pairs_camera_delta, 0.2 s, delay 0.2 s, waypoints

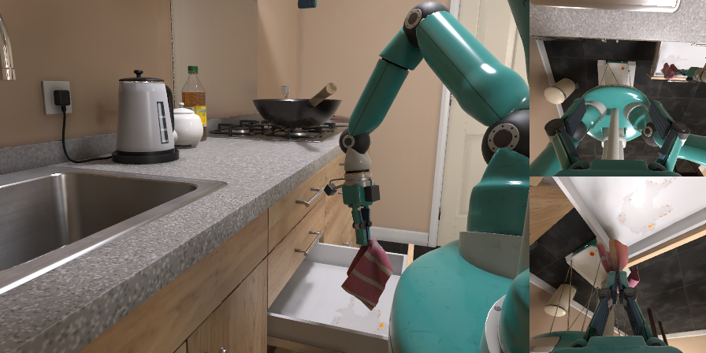R 236 148 975, 10 100 3, 76 -9 64, 2. L 41 -227 527, 0 98 21, 36 -19 91, 96. Camera 1103, 0 -98 -21

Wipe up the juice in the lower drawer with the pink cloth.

R: position x=+30 y=+62 z=+44 rotation rx=-1.4 ry=-13.4 rz=+0.8 grip=-2 | L: position x=+0 y=+0 z=+1
